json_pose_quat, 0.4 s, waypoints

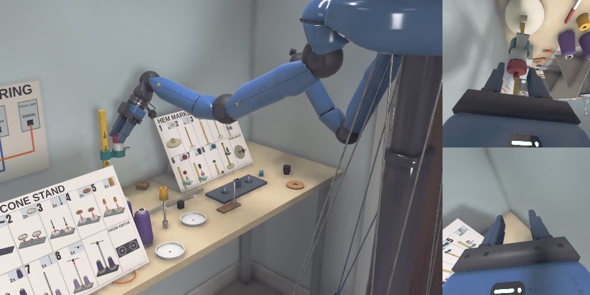R 560 -264 338, 67 -47 -57, -58 -82 0, 52. L 713 475 249, 11 60 -79, -98 18 0, 49. Base. Camera -643 1390 822, 64 -68 -36, -73 -69 1
{"right": {"position": [0.560, -0.264, 0.338], "rotation": [0.139, 0.844, -0.268, 0.443], "gripper": 0.052}, "left": {"position": [0.713, 0.475, 0.249], "rotation": [0.248, -0.605, 0.727, 0.209], "gripper": 0.049}, "base": [0.000, 0.000, 0.000]}

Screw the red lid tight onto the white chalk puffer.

{"right": {"position": [0.559, -0.264, 0.339], "rotation": [0.139, 0.845, -0.266, 0.444]}, "left": {"position": [0.712, 0.475, 0.250], "rotation": [0.231, -0.662, 0.676, 0.226], "gripper": 0.031}}
